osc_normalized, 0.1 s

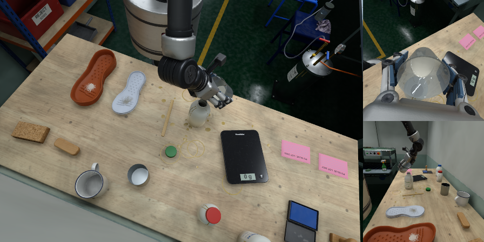R 501 6 1100, 1 68 -74, 100 -1 0, 81. Camera 746 -308 1650, -32 24 -92, 41 91 9

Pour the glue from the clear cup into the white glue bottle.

[0.002, -0.001, -0.001, 0.003, 0.001, 0.000, -0.31]
